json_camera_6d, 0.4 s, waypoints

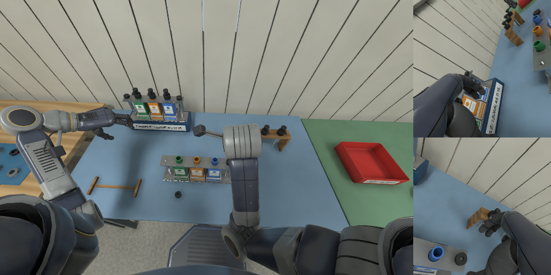R 90 43 526, 0 60 80, 32 -75 57, 70, tips 14 4 124, 23 89 125, 6 89 126, -10 40 65, -21 39 59. L -325 -23 565, 12 32 94, -84 54 -7, 71, tips 15 -4 124, 24 -89 126, 6 -90 126, -10 -41 66, -22 -39 60. Base. Camera 662, 0 -61 -80
{"right": {"position": [0.090, 0.043, 0.526], "rotation": [-0.947, -0.259, 0.191, 0.322, -0.754, 0.573], "gripper": 0.070, "thumb": [0.014, 0.004, 0.124], "index": [0.023, 0.089, 0.125], "middle": [0.006, 0.089, 0.126], "ring": [-0.010, 0.040, 0.065], "little": [-0.021, 0.039, 0.059]}, "left": {"position": [-0.325, -0.023, 0.565], "rotation": [0.529, 0.781, -0.332, -0.840, 0.539, -0.069], "gripper": 0.071, "thumb": [0.015, -0.004, 0.124], "index": [0.024, -0.089, 0.126], "middle": [0.006, -0.090, 0.126], "ring": [-0.010, -0.041, 0.066], "little": [-0.022, -0.039, 0.060]}, "base": [0.000, 0.000, 0.000]}

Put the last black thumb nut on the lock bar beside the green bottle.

{"right": {"position": [0.089, 0.042, 0.528], "rotation": [-0.947, -0.257, 0.191, 0.321, -0.755, 0.572], "gripper": 0.070, "thumb": [0.014, 0.004, 0.125], "index": [0.023, 0.089, 0.125], "middle": [0.006, 0.089, 0.126], "ring": [-0.010, 0.040, 0.066], "little": [-0.021, 0.039, 0.059]}, "left": {"position": [-0.326, -0.024, 0.567], "rotation": [0.535, 0.780, -0.325, -0.838, 0.540, -0.083], "gripper": 0.071, "thumb": [0.014, -0.004, 0.124], "index": [0.024, -0.090, 0.126], "middle": [0.006, -0.090, 0.125], "ring": [-0.010, -0.041, 0.066], "little": [-0.021, -0.039, 0.058]}, "base": [-0.010, -0.006, 0.000]}
